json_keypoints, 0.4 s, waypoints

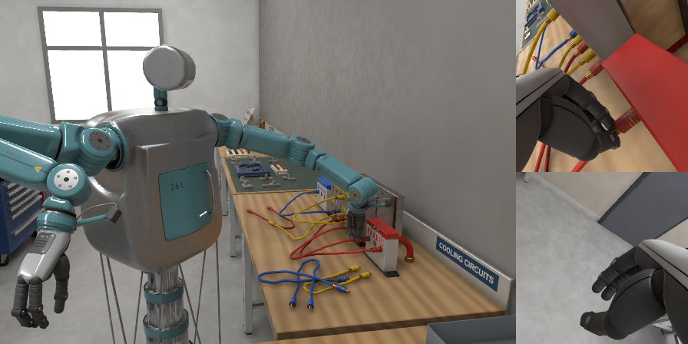R 272 -506 238, 0 0 -100, 34 -94 0, 27, tips 15 26 124, 21 68 125, 4 68 125. L 474 459 81, 7 1 -100, 66 -75 4, 4, tips 15 -34 124, 20 -54 125, 4 -52 127. Base. Camera 901 -821 622, -53 82 -23, 84 54 -1
{"right": {"points": [272.8, -506.2, 357.6, 264.3, -483.7, 237.7, 280.5, -528.2, 237.6], "thumb": [14.9, 25.7, 124.4], "index": [20.9, 67.7, 125.3], "middle": [4.0, 68.5, 125.0]}, "left": {"points": [465.1, 457.8, 200.9, 481.6, 450.4, 81.7, 466.1, 468.2, 80.8], "thumb": [14.9, -34.0, 124.3], "index": [20.4, -53.7, 124.6], "middle": [3.7, -51.6, 126.6]}, "base": [0.0, 0.0, 0.000]}

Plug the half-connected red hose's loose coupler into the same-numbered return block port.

{"right": {"points": [274.0, -504.9, 358.0, 265.4, -482.5, 238.0, 281.6, -527.1, 237.9]}, "left": {"points": [474.4, 471.8, 204.4, 492.0, 468.6, 85.3, 478.6, 483.5, 84.6], "thumb": [21.9, -78.8, 99.0], "index": [19.3, -27.5, 109.8], "middle": [5.5, -33.0, 115.6]}, "base": [0.1, 0.1, 0.000]}
